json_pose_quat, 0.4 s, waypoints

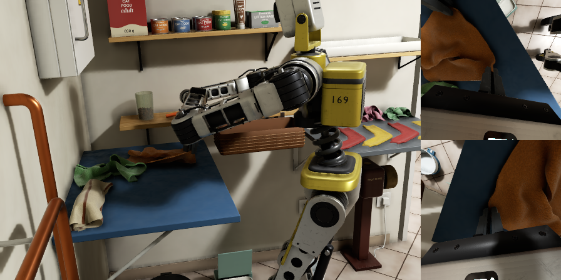R 551 -171 15, 4 12 -99, 26 96 13, 6. L 457 -30 67, 19 -7 -98, -92 34 -20, 3. Base. Camera -184 1299 588, 37 -87 -31, -92 -38 -5
{"right": {"position": [0.551, -0.171, 0.015], "rotation": [0.011, 0.131, 0.989, 0.065], "gripper": 0.006}, "left": {"position": [0.457, -0.030, 0.067], "rotation": [0.059, -0.568, 0.817, -0.082], "gripper": 0.003}, "base": [0.000, 0.000, 0.000]}

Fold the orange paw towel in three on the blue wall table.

{"right": {"position": [0.551, -0.171, 0.016], "rotation": [0.010, 0.131, 0.989, 0.064], "gripper": 0.000}, "left": {"gripper": 0.005}}
